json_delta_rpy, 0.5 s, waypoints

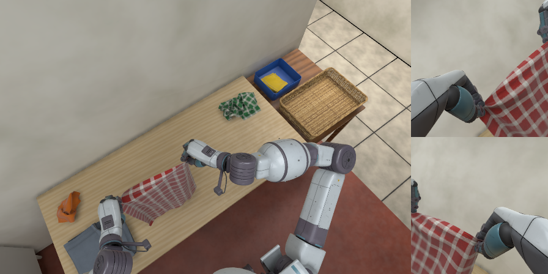R 641 -104 588, 39 33 -86, 87 16 46, 0, tips 21 50 153, 31 64 155, 6 59 153. L 641 196 566, 46 -8 -88, -87 15 -47, 0, tips 21 -48 154, 29 -66 155, 9 -60 154. Base. Camera 293 4 1500, 38 -21 -90, -56 -83 -4

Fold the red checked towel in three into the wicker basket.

{"right": {"position": {"x": -47.1, "y": 2.0, "z": 0.5}, "rotation": {"roll": -1.2, "pitch": 6.9, "yaw": -1.1}, "grip": 0.01, "thumb": {"thumb_x": 6.0, "thumb_y": 35.9, "thumb_z": -17.2}, "index": {"index_x": -3.0, "index_y": -27.5, "index_z": -13.0}, "middle": {"middle_x": 1.1, "middle_y": -10.6, "middle_z": -5.8}}, "left": {"position": {"x": -45.6, "y": 5.4, "z": 0.0}, "rotation": {"roll": 0.9, "pitch": 6.5, "yaw": 1.0}, "thumb": {"thumb_x": 4.6, "thumb_y": -38.0, "thumb_z": -17.5}, "index": {"index_x": 0.3, "index_y": 26.4, "index_z": -12.2}, "middle": {"middle_x": -2.2, "middle_y": 10.5, "middle_z": -6.2}}, "base": {"forward": 0.0, "left": 0.2, "turn_left": 0.0}}
